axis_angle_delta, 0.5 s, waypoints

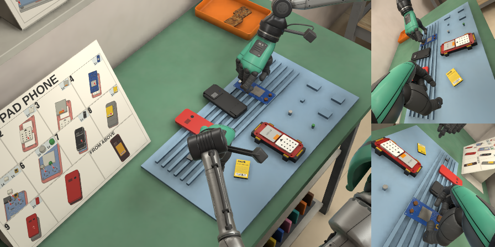R 511 -91 35, -1 0 -100, 0 100 0, 20, tips 17 22 106, 17 72 107, 6 44 74, -9 41 66, -21 39 59. L 407 193 90, 0 0 -100, -42 91 0, 15, tips 16 -25 124, 15 -68 126, 6 -43 74, -10 -40 66, -21 -39 60. Base. Camera -29 835 1180, 41 -48 -78, -77 -64 -1

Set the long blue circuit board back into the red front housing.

right position: 0.0 0.0 -2.2; rotation: -0.15 -0.31 0.94 0.7; gripper: 2.1; thumb: 0.0 0.0 0.0; index: 0.0 0.0 0.0; middle: 0.0 0.0 -0.1; ring: -0.1 0.0 0.0; little: 0.0 0.0 0.0
left position: 0.0 0.0 0.0; thumb: 0.1 0.0 0.0; index: 0.0 0.0 -0.1; middle: 0.0 0.0 0.1; ring: 0.0 0.0 0.0; little: 0.0 0.0 0.0
base: 0.0 0.0 0.0
